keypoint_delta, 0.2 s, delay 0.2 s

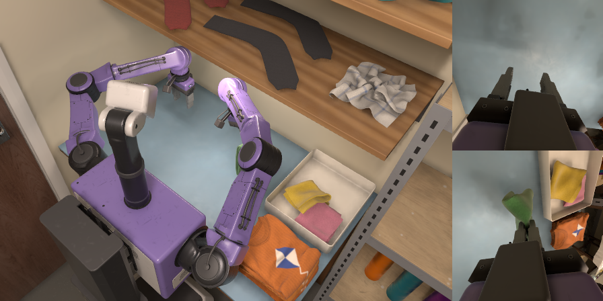R 126 1012 902, 34 91 -24, 69 -42 -59, 9. L -124 1032 1124, 4 100 5, 77 0 -64, 59. Base. Camera 1189, 3 76 65, 100 -4 0

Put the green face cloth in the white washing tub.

R567482491508498503502502508 L500500500 B500500500
